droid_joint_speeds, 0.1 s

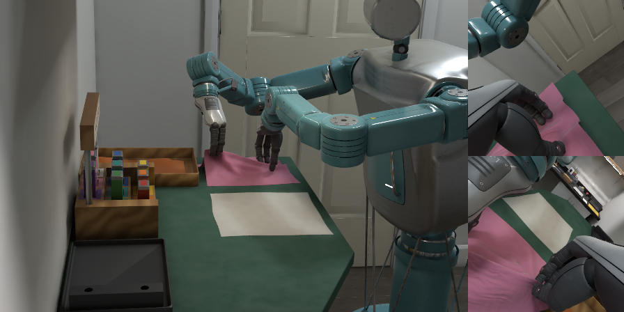R joints 84 24 -44 82 85 -91 -38, 594 -90 857, 0 0 -100, 6 100 0, 0, tips 18 38 122, 21 52 124, 5 45 125. L joints 102 14 -86 104 84 -57 1, 446 -96 815, -1 1 -100, -2 100 1, 38, tips 15 -20 124, 21 -73 125, 4 -73 125. Torso joints 131. Base. Camera 1045 1520 1416, -28 -90 -32, -96 28 4

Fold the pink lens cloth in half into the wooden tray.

[0.00, 0.00, 0.00, 0.00, 0.00, 0.00, 0.00, 1.00, 0.000, 0.000, 0.000, 0.000, 0.000, 0.000, 0.000, 0.000, 0.000, 0.00, 0.00, 0.00, 0.00, 0.00, 0.00, 0.00, 0.65, 0.002, -0.029, -0.001, 0.001, 0.034, -0.001, 0.000, 0.030, 0.000, 0.000, 0.000, 0.000, 0.00]
